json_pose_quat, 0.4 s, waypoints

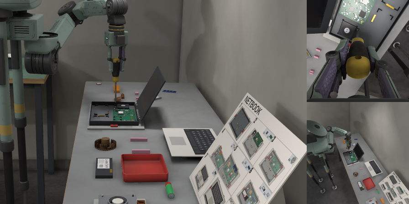R 523 20 192, 0 0 -100, -90 -43 0, 31. Base. Camera 486 -1881 592, 10 96 -28, 99 -9 4
{"arm": {"position": [0.523, 0.020, 0.192], "rotation": [0.001, -0.846, 0.532, -0.001], "gripper": 0.031}, "base": [0.000, 0.000, 0.000]}

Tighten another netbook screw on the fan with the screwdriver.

{"arm": {"position": [0.523, 0.018, 0.192], "rotation": [-0.001, -0.991, 0.133, 0.000], "gripper": 0.021}}
